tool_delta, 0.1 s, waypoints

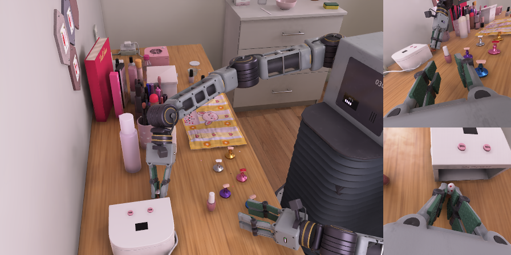R -93 766 690, -4 79 -61, -99 6 14, 12. L 164 743 586, -80 23 55, 56 -1 83, 44. Camera 1520, 0 60 80, 100 -1 0

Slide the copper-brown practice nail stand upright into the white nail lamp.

R501501501499501500497 L500501501500500501500
